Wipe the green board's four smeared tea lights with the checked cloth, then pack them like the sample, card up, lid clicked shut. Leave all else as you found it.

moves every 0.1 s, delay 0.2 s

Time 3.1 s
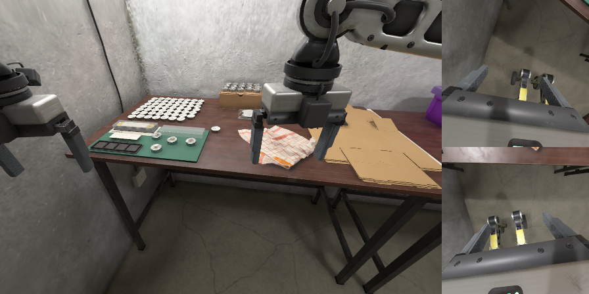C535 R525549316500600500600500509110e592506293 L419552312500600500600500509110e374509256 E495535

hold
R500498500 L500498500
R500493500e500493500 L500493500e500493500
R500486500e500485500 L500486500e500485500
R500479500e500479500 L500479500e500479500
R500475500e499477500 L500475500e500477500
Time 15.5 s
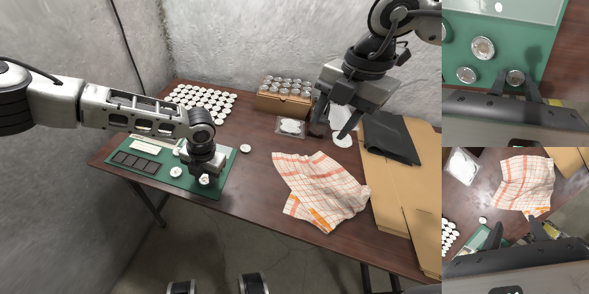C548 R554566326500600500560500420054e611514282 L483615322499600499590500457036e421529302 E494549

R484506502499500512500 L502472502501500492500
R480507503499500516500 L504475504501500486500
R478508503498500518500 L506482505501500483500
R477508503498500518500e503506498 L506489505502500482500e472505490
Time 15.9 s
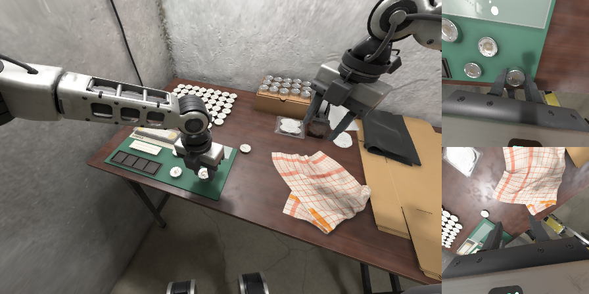C548 R549568327487599499560507420054e611516282 L484606322508600501590493456036e417526301 E494549

R477508503498500518500 L505493505502500481500e475508488
R477508503499500518500 L505492505502500481500
R477508503499500518500 L505492504501500481500
R478506503498500518500 L505491505502500481500
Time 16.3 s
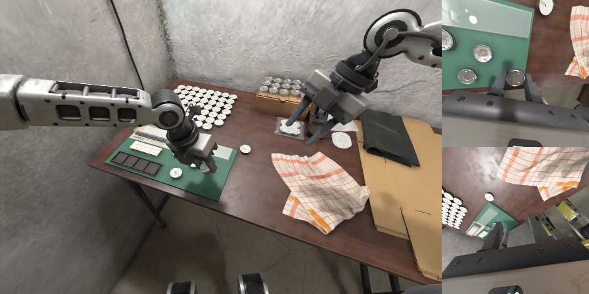C548 R538573328458591496556522420054e613521281 L486602325537593503584468456036e403530294 E494549

R478506503498500518500 L505491506502500482500
R478506503499500518500 L505491505502500482500
R478506503499500518500 L505491505502500481500
R478506503498500518500 L504491505502500481500
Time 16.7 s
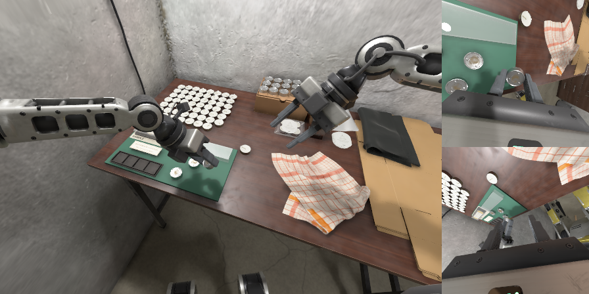C548 R530576330439579494549532419054e613525281 L488598327558581505574450455036e396535290 E494549

R478506503498500518500 L504490505502500482500
R479505503499500518500 L504490505502500482500
R480505503499500517500 L504490505502500481500
R479505503498500517500 L503490505501500481500
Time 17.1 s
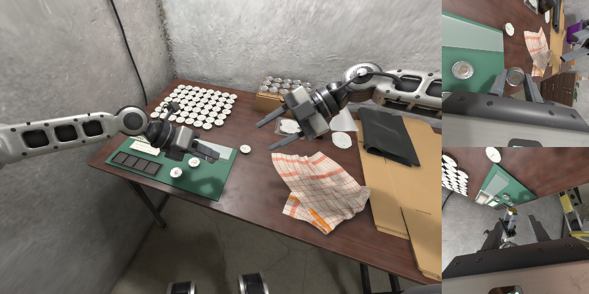C548 R520578331420559492539542418054e612531282 L490594329578562507558433453036e391544283 E494549

R479505504498500518500 L503490505502500481500
R480505504498500518500e490521507 L503489505502500482500
R481505503499500518500 L503489505502500482500
R481504503499500518500 L502489505502500481500e509525489
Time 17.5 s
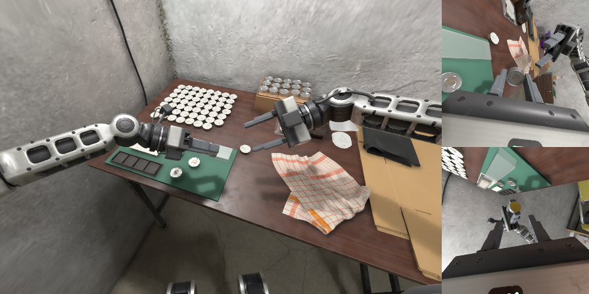C548 R511580333407537491528548417054e608540285 L491590331592538509538421451036e390556276 E494549

R481504503498500517500 L502489504502500481500e511525489
R482504503498501516500 L502489504502500483500e514526489
R486503503499501513500 L501492503502500486500e515524491
R491502502500500509500 L500494503501500490500e512517493
